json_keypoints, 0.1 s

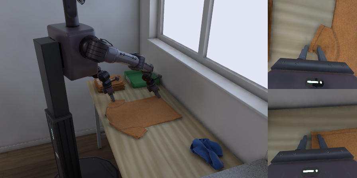R 656 -62 17, 44 -13 -89, -28 -96 0, 38. L 346 109 18, 25 -8 -96, -28 -96 0, 33. Base. Camera -467 -1223 892, 54 71 -45, 79 -61 -1
{"right": {"points": [603.1, -46.7, 123.8, 663.7, -34.1, 17.1, 647.9, -89.5, 17.1]}, "left": {"points": [315.2, 118.3, 133.8, 338.2, 83.6, 18.2, 352.9, 134.4, 17.9]}, "base": [0.0, 0.0, 0.000]}

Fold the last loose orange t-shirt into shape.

{"right": {"points": [601.9, -52.2, 119.8, 659.8, -48.9, 13.0, 649.2, -85.9, 13.0]}, "left": {"points": [315.5, 114.3, 130.4, 339.9, 86.1, 14.4, 351.5, 126.4, 14.6]}, "base": [0.0, 0.1, 0.000]}
